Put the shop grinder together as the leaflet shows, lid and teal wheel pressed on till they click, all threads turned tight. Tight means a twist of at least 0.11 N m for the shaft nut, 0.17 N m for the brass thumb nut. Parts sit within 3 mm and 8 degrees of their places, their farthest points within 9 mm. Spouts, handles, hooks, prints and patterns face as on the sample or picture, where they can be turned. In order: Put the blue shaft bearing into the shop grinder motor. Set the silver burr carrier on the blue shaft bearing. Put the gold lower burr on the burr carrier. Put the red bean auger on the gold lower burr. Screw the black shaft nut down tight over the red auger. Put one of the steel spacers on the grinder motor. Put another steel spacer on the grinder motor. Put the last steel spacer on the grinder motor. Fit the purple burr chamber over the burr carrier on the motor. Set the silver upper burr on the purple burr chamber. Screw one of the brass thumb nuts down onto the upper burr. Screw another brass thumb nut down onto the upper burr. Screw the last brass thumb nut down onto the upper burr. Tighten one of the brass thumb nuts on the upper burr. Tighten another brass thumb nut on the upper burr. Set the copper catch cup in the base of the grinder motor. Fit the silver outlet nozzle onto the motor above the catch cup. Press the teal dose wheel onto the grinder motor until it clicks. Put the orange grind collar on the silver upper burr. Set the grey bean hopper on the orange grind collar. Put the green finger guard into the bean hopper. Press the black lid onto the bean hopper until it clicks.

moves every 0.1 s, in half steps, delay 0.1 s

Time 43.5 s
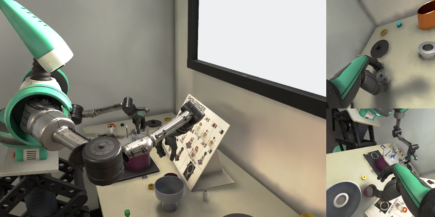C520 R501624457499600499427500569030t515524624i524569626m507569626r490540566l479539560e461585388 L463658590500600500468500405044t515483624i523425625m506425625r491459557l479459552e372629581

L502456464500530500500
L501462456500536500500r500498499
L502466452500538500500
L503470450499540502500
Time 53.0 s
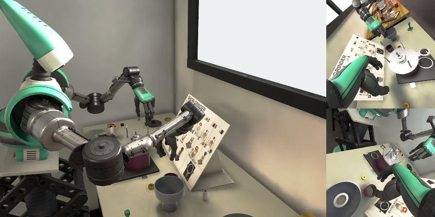C520 R501624457499600500427500569030t515524624i524569626m507569626r490540566l479539560e461585388 L476612529500600499432500573061t515491624i523416625m506415625r490459565l479460558e404613581

L528536606500460500500r500500501l500501501
L528536606502458501500
L528536606503458500500
L529536604501460498500
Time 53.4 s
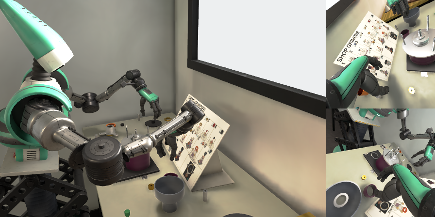C520 R501624457499600500427500569030t515524624i524569626m507569626r490540566l479539560e461585388 L481619551500600499414500551061t515491624i523416625m506415625r490460566l479461559e395614587

L529536604500460500500
L528536606500458500500
L528536606503458500500
L528536603503458500500
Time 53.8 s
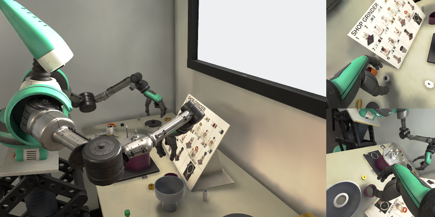C520 R501624457499600499427500569030t515524624i524569626m507569626r490540566l479539560e461585388 L487627572500600499403500524061t515491624i523416625m506415625r490460566l479461560e389614590

L528536603501460498500
L529534604501460498500
L529536604500458500500
L530534603502458501500
